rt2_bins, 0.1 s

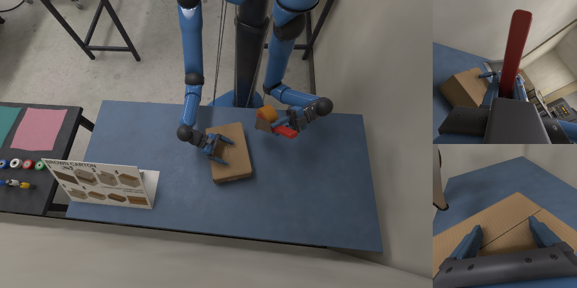R 518 187 122, -16 84 -51, 98 19 0, 94. L 390 334 284, 80 -60 0, -45 -60 66, 26. Base. Camera 782 330 1067, -28 -21 -94, -47 88 -6

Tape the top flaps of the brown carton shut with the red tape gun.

0 128 128 128 128 128 128 0 132 117 129 128 127 121 254 128 128 128
